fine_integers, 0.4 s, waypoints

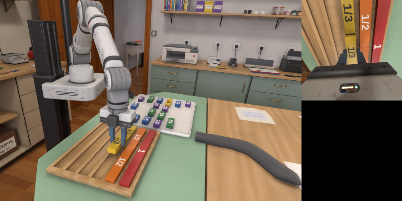R 416 -554 915, -1 1 -100, 98 -22 -1, 29. Base. Camera 547 -1098 1295, -4 93 -37, 100 6 6
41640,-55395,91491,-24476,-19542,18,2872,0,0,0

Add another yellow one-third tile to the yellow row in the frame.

41645,-55246,90353,-24481,-19543,16,1892,5,0,0
